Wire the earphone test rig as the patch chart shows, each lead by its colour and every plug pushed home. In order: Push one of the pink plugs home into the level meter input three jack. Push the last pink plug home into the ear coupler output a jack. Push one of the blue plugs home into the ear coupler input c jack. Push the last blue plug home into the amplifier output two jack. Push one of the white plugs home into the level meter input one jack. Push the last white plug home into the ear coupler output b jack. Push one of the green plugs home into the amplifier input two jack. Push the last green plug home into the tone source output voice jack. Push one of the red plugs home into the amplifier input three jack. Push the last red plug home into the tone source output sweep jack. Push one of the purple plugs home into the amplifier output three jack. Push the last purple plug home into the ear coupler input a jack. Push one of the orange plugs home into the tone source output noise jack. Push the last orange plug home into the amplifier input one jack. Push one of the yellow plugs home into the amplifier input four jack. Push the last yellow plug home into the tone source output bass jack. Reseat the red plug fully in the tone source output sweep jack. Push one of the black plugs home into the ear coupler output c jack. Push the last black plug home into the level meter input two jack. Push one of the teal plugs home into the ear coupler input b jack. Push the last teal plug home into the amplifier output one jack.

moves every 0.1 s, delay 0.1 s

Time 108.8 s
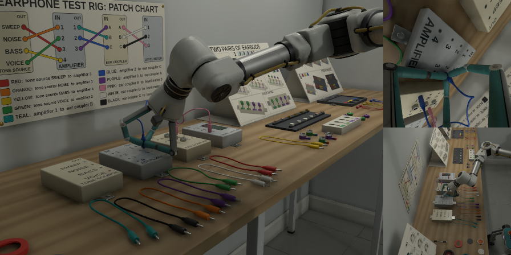C514 R466573477454580539439439551005t500493660i509504665m491504665e586502476

Rt500499501
Ri489495495
Rt500501499
hold
Ri490496496m510496496
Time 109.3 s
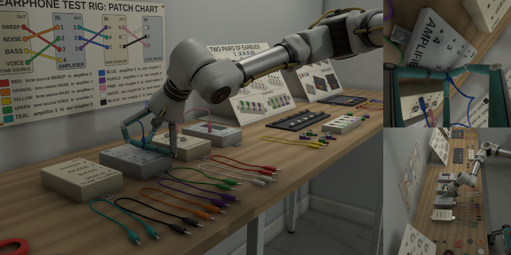C514 R466574477454580539439440551006t500492661i509503665m491503665e586503476

R502504498i495498498m505498498
Rt500499500i500500501m500500501
R502503498i501500500m499500500
R501501499t500497501i501500500m499501500
R501498499499500498500t500496501i501501499m499501499
R501494499497500496500t500496501i501501500m499501500
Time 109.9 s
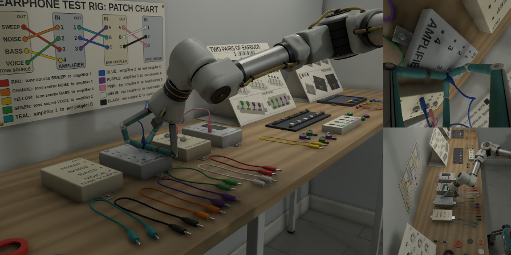C514 R467574477455581538438441552009t500491661i511504665m489504665e586503476

R501490499493500492500t500496501i501501500
R500486499489500488500
R500484498488500486500t500501500e482476495
R500486498489500487500t500502500
R500490497492500491500t500502500
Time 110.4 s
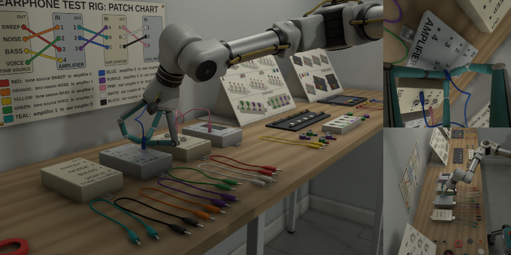C514 R467571476467590528431457558012t500489661i513505665m488505665e581496475

Rt500499502i501501501m498502501
Rt500496504i502502501m497503501
Rt500495504m497503501
R500498498500500499500t500496503i502502501m498502501
Rt500498502
